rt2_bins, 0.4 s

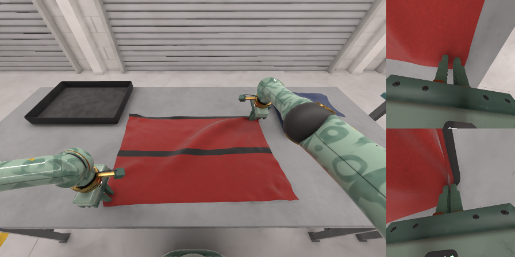R 691 -294 817, 24 0 -97, 97 2 24, 3. L 319 288 814, 0 -1 -100, -100 0 0, 12. Base. Head 0 49. Camera 152 -1 1350, 66 0 -75, 0 -100 0

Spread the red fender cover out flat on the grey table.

0 127 115 129 128 128 128 243 127 128 128 128 128 128 227 128 128 128 128 128
